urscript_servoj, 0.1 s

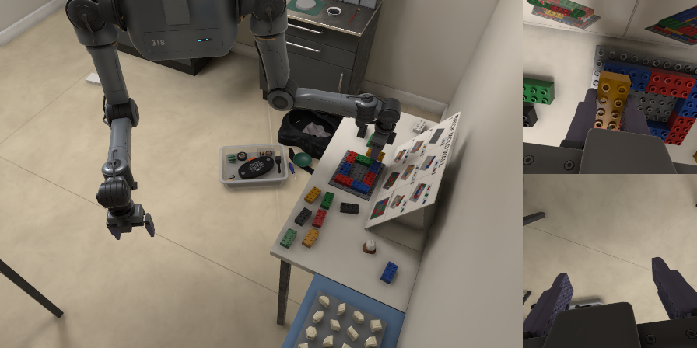R joints 7 0 -6 94 2 -101 4, 469 -206 119, 0 0 -100, 0 -100 0, 94. L joints 2 4 71 90 -3 -95 -13, 183 642 78, 0 0 -100, 82 -57 0, 30. Torso joints 659. Base. Camera 1117 143 1193, -62 5 -79, 9 100 -1
servoj([0.1156, -0.0055, -0.1046, 1.6474, 0.0312, -1.7632, 0.0739]) # right
rq_move(0) # right
servoj([0.0323, 0.0753, 1.2381, 1.5741, -0.0552, -1.6581, -0.2216]) # left
rq_move(173) # left
set_torso([0.659])
set_base([0.000, 0.000, 0.0000])

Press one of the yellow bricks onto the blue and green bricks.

servoj([0.0315, 0.0708, 1.2276, 1.5797, -0.0522, -1.6589, -0.2140]) # left
rq_move(254) # left
set_base([0.000, 0.000, 0.0003])
